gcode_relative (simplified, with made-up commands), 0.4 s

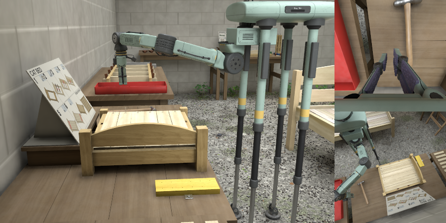R 796 -203 170, -3 1 -100, 0 100 1, 16. Base. Camera 679 1655 489, -7 -96 -26, -100 8 -1

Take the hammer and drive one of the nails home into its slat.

G91 G1 X-41.7 Y30.0 Z-4.9 A-0.1 B0.4 C3.8 S45.0
